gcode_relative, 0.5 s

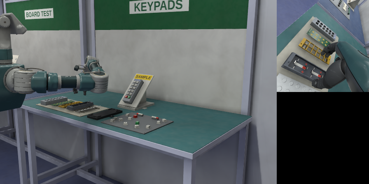R 529 23 930, 0 0 -100, 1 100 0, 73, tips 15 2 124, 24 89 126, 6 91 125, -10 40 66, -22 39 60. Base. Camera -648 -1428 1300, 76 63 -20, 64 -77 0

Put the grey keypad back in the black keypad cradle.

G91 G1 X-0.6 Y0.1 Z-38.6 A0.1 B0.1 C0.5 S51.3
M100 (thumb) 0.0 3.8 -0.2
M100 (index) -0.1 -4.9 0.0
M100 (middle) -0.1 -1.4 0.0
M100 (ring) 0.2 0.3 -0.9
M100 (little) 0.8 0.0 0.1
